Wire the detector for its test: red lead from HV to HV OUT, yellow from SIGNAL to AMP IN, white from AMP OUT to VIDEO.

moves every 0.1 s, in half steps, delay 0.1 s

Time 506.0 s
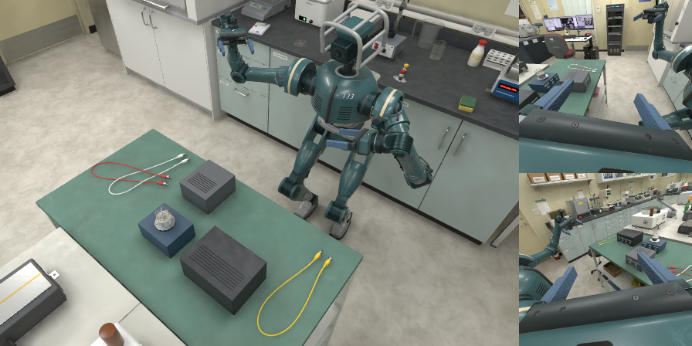C546 R477680595525521406404493473110e476741662 L561698486415524547552526581110e647744485

hold
R500496500 L500496500
R500486500e500486500 L500486500e500486500
R500472500e500474498 L500472500e500472500
R500460500e500462500 L500460500e500460500
R500452500e500452504 L500452500e498454498
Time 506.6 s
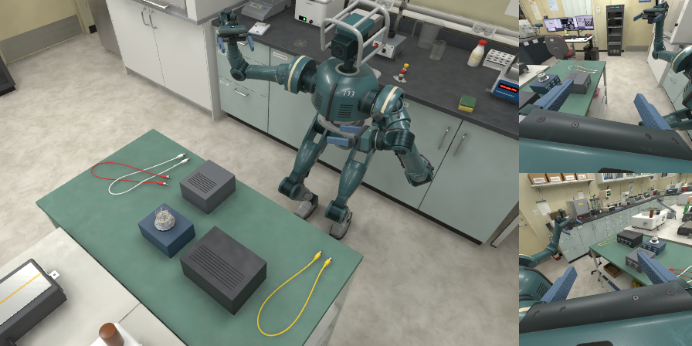C546 R477675595525521406404493473110e476738662 L561694486415524547552526581110e647741485

R500452500e501450506 L500452500e496456498
R500458500e500456502 L500458500e498460500
R500460500e500460500 L500460500e500460500
R500464500e500464498 L500464500e502462500
R500462500e500464498 L500462500e502462500
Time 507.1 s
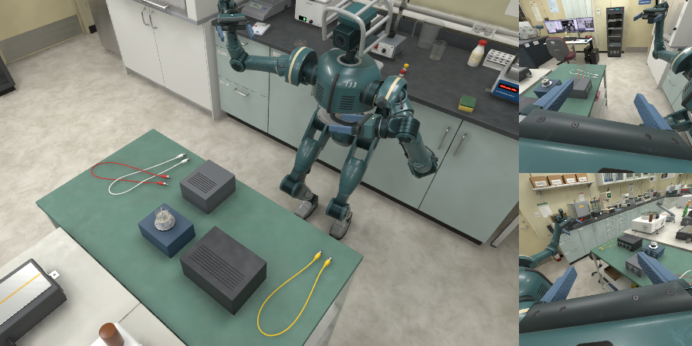C546 R477663595525521406404493473110e476725663 L561682486415524547552526581110e646729484

R500460500e500462500 L500462500e500462500
R500460500e500460500 L500460500e500462500
R500462500e500462500 L500462500e500462500
R500464500e500466498 L500464500e500464500
R500464500e500464500 L500464500e500462500
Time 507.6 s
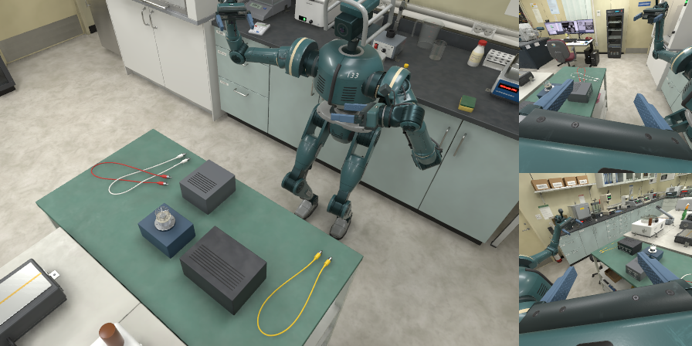C546 R477653595525521406404493473110e476715663 L561671486415524547552526581110e646719484

R500464500e500464500 L500464500e500462500
R500466500e500466498 L500464500e502464500
R500474500e501474494 L500474500e504470502
R500486500e501488494 L500488500e504484502
L500496500
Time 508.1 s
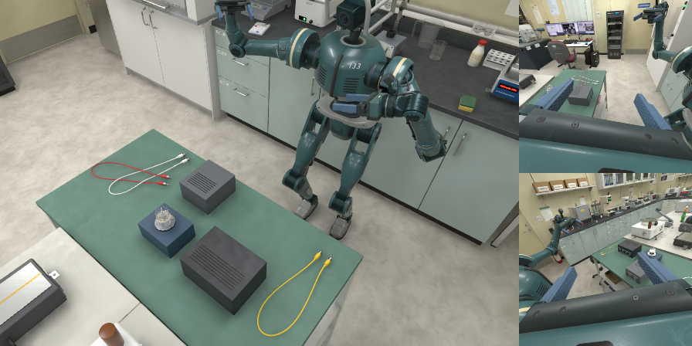C546 R477644595525521406404493473110e476706663 L561663486415524547552526581110e646709485

hold
hold
hold
hold
B504499504
B513497513
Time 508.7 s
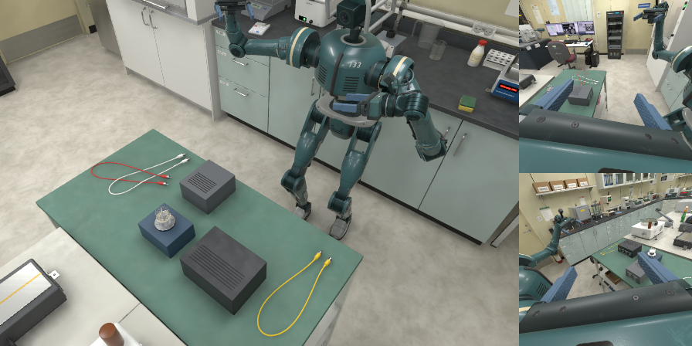C546 R477644595525521406404493473110e476706662 L561663486415524547552526581110e647709485

B526494526
B538491538
B548490547
B555489554
B560488560
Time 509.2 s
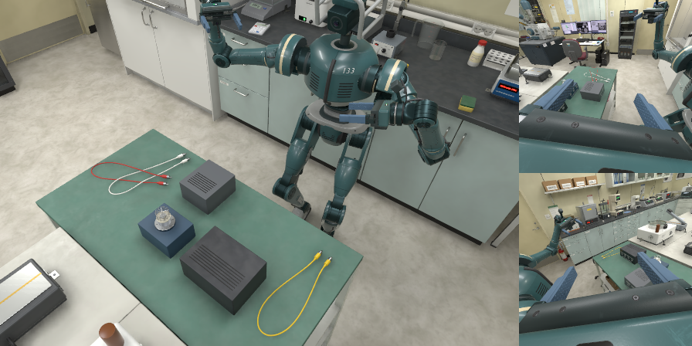C546 R465644567537521410408493461110e458706638 L562663470410524535541526587110e647709480

B563487563
B563488562
B560488559
B555489555
B548490548
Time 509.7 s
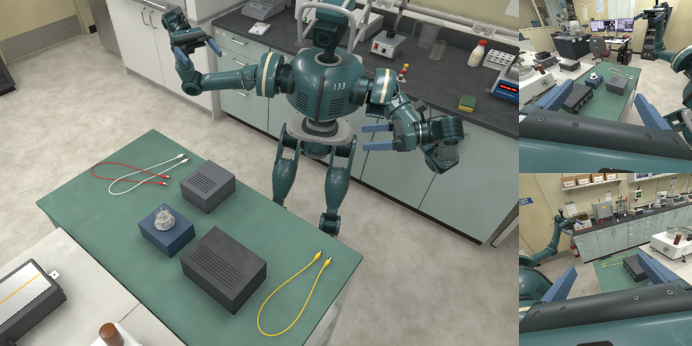C546 R453644513557521421420494441110e430705581 L570663440404524514520526594110e651709471

B539492539
B526494527
B514497515
hold
hold
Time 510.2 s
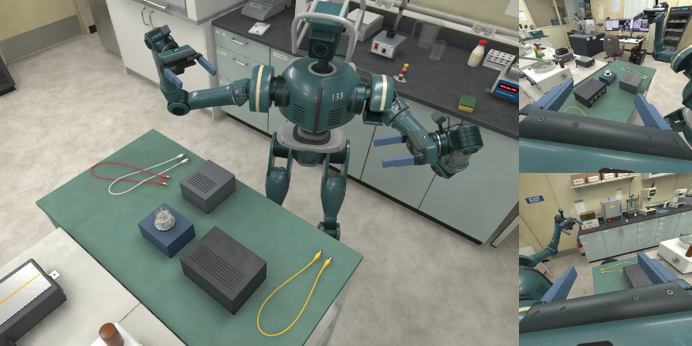C546 R453644487565521427427494432110e421705547 L576663427403524503510526596110e654709466

hold
hold
hold
hold
hold
hold
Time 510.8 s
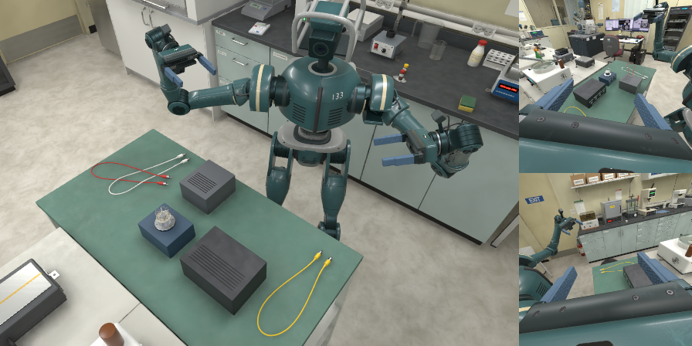C546 R453644488565521427427493432110e421706547 L576663428403524503510526596110e654709466

R500502496500500502500
R499504490502500504500
R500508484501500506500
R501514478503498508500
R499518472503498512500e498492498
R496522465504498515500e497488492
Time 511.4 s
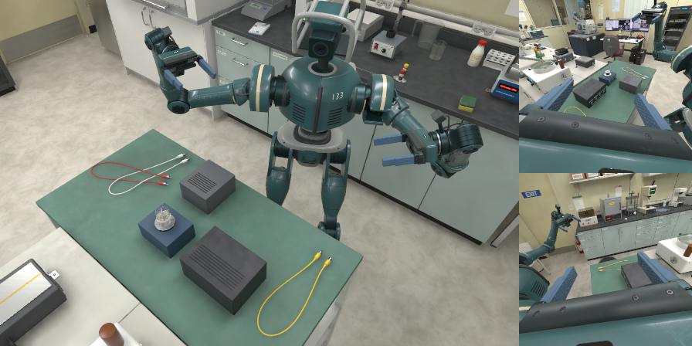C546 R453646484565525428427491432110e421704548 L576663428403524503510526596110e654709466

R496528461504498519500e497482494
R495536455506498521500e498484504
R491542453505498523500e498480504
R487548454507498523500e498480502
R483556454509498525500e498478504
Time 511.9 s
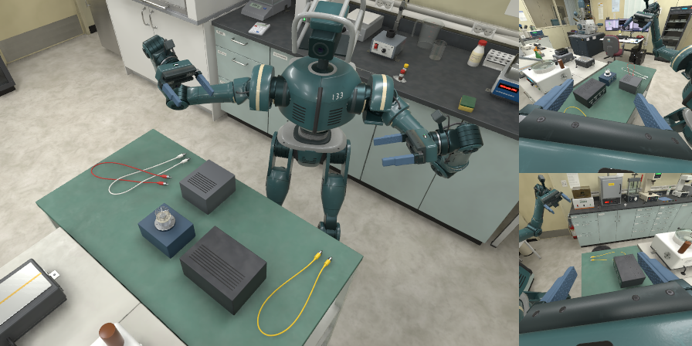C546 R451655474560539431431482430110e420700547 L576663428403524503510526596110e654709466

R479562455509496527500e498476504
R472570461511496529500e499480510
R468576466513496530500e497476510
R461584471512494532500e499476510
R454588479514492532500e498480514
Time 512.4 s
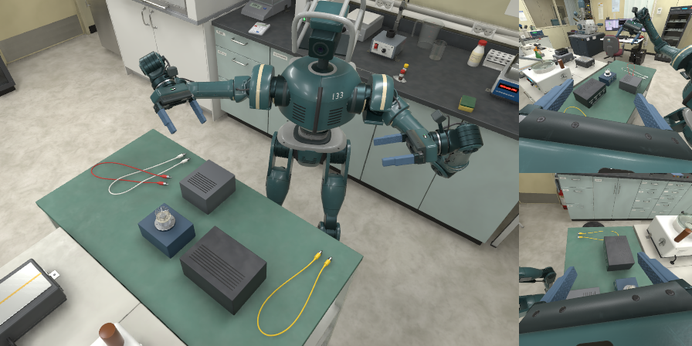C546 R445673462550561438440472425110e420693549 L576663428403524503510526596110e654708466

R447592488517492530500e498480514
R442594499517492528500e502480520
R440596511519492528500e501480522
R437596521519492526500e500480520
R434594531519490524500e504484521 Le498502498
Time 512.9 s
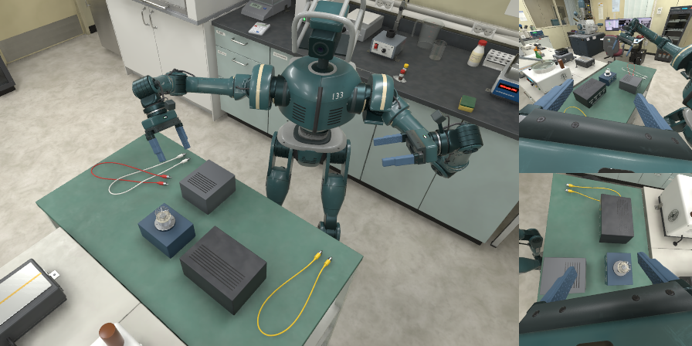C546 R430698461535581452455470416110e420688553 L576663428403524503510526596110e654709466

R433590541522490523500e501484522
R436584549522490521500e501486522
R439582555520490518500e501492522
R445576560520490514500e503496523
R450572563521490512500e504496521
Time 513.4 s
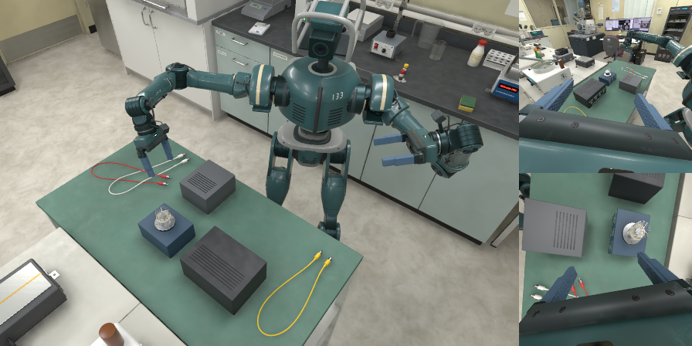C546 R413722473521593472469479407110e421684559 L576663428403524503510526596110e654708466

R454566565521492510500e504496519
R461556562517492508500e504494517
R467548557515492506500e504496517
R474540551514494504500e503500512
R477532544512494503500e503500510
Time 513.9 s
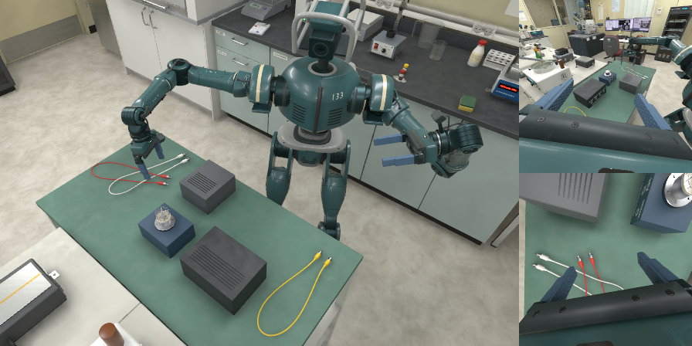C546 R401738490515598489478493403110e422683564 L576663428403524503510526596110e654708466

R482526536510496503500e503500510
R489518525506498501500
R494510513504498500500
hold
R500500502
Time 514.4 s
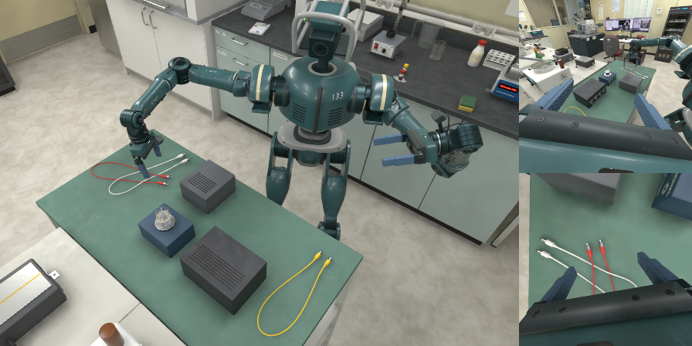C546 R397744498514599497482500402110e422683566 L576663428403524503510526596110e654708466

hold
hold
R502512500500500500460
R502524500498500500460
R502528498498500500460
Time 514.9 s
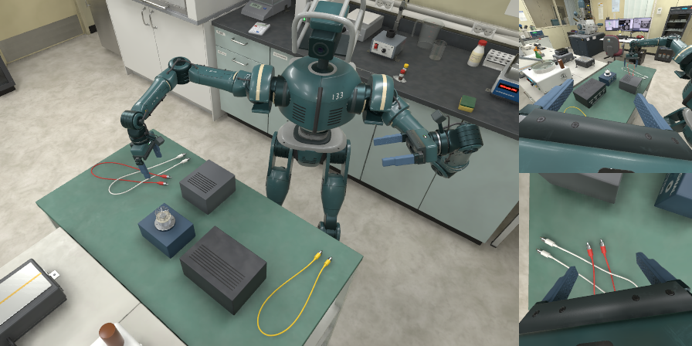C546 R397746498514599498482500402101e423683566 L576663428403524503510526596110e654708466

R502528500500500500460
R504530498500500500460
R504532498500500500460
R502530500500500500461
R502528500
